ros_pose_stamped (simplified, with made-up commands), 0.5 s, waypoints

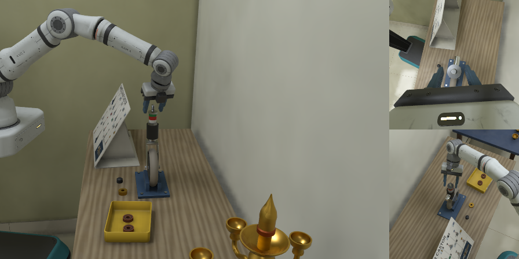R 675 -5 315, -24 43 -87, 86 51 1, 52. Camera 893 -1371 767, -4 93 -36, 100 7 6
pose: {position: {x: 0.6748, y: -0.0054, z: 0.3148}, orientation: {x: -0.480, y: -0.839, z: -0.132, w: 0.221}}
gripper: {position: 0.0519}

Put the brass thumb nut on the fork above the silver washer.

pose: {position: {x: 0.6810, y: -0.0563, z: 0.3322}, orientation: {x: -0.446, y: -0.862, z: -0.123, w: 0.210}}
gripper: {position: 0.0481}
